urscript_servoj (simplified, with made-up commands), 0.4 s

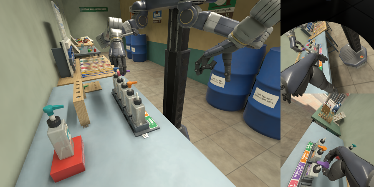R joints 12 69 -73 94 59 -71 16, 445 103 1022, 0 0 -100, 49 87 0, 17, tips 15 31 124, 24 63 125, 6 64 125, -10 43 56, -22 42 51. L joints 106 73 -73 91 111 -115 -97, 242 450 1036, -1 0 -100, 0 100 0, 94, tips 15 8 124, 24 -101 125, 6 -101 125, -10 -40 66, -21 -39 60. Torso joints 629. Base. Camera 759 663 1222, -53 -71 -46, -79 62 -5
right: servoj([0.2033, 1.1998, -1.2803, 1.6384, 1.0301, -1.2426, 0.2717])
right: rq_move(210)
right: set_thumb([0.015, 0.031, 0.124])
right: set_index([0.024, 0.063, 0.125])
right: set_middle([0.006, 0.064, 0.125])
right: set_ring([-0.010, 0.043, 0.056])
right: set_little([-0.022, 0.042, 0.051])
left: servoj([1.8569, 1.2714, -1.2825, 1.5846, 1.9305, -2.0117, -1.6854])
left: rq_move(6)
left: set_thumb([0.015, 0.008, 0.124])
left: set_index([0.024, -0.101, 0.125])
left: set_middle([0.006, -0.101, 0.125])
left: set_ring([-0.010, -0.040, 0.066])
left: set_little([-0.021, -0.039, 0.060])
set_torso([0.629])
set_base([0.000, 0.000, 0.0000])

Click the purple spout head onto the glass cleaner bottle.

right: servoj([0.2145, 1.1864, -1.2859, 1.6344, 1.0531, -1.2277, 0.2123])
right: rq_move(250)
right: set_thumb([0.017, 0.051, 0.117])
right: set_index([0.022, 0.052, 0.122])
right: set_middle([0.006, 0.054, 0.121])
right: set_little([-0.021, 0.042, 0.051])
left: set_thumb([0.015, 0.008, 0.125])
left: set_index([0.024, -0.101, 0.126])
